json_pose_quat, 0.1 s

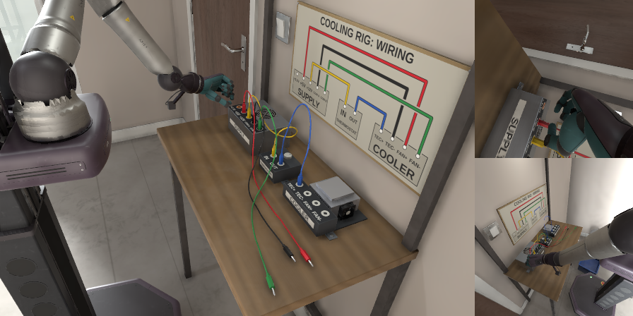R 529 309 120, 78 -36 -51, 42 91 0, 12, tips 17 28 106, 17 66 108, 6 44 74, -10 40 66, -22 39 59. Base. Camera 269 -743 660, 20 79 -58, 97 -25 0
{"arm": {"position": [0.529, 0.309, 0.120], "rotation": [0.485, 0.188, 0.847, -0.107], "gripper": 0.012, "thumb": [0.017, 0.028, 0.106], "index": [0.017, 0.066, 0.108], "middle": [0.006, 0.044, 0.074], "ring": [-0.010, 0.040, 0.066], "little": [-0.022, 0.039, 0.059]}, "base": [0.000, 0.000, 0.000]}

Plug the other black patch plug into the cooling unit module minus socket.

{"arm": {"position": [0.482, 0.324, 0.140], "rotation": [0.478, 0.114, 0.867, -0.083], "index": [0.017, 0.067, 0.107], "ring": [-0.010, 0.041, 0.065], "little": [-0.021, 0.039, 0.059]}}
